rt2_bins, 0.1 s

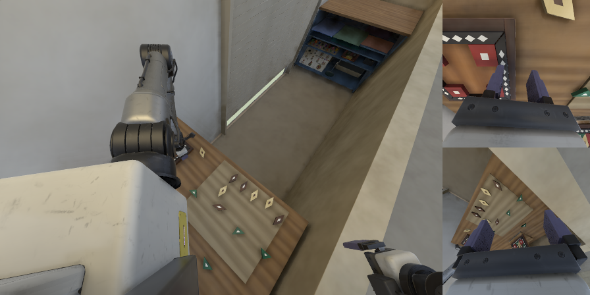R 480 -80 1244, 0 0 -100, 0 -100 0, 94. L 5 468 882, 0 1 -100, 45 -89 0, 44. Base. Camera 170 63 1668, 8 46 -88, 99 -16 0

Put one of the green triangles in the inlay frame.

0 128 128 128 128 128 128 0 137 112 128 127 128 123 135 128 128 128
